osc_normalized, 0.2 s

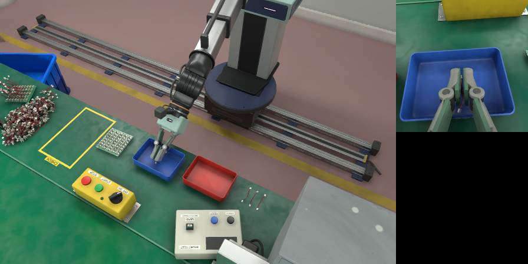R 974 112 26, 81 -4 -59, -4 -100 0, 3. Camera 1376 473 786, -55 -31 -78, -49 87 0

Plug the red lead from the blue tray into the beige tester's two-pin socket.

[0.000, 0.003, -0.014, -0.005, 0.006, -0.004, 1.00]
